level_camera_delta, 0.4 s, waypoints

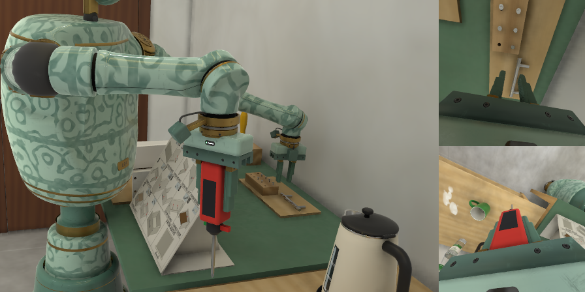R 16 327 782, 3 100 -2, -84 4 55, 42. L 256 559 1561, -5 100 -1, 96 5 28, 28. Base. Camera 644, 2 28 96, 100 -7 0

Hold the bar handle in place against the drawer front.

R499499501500500500490 L514504492501492499500 B500500500
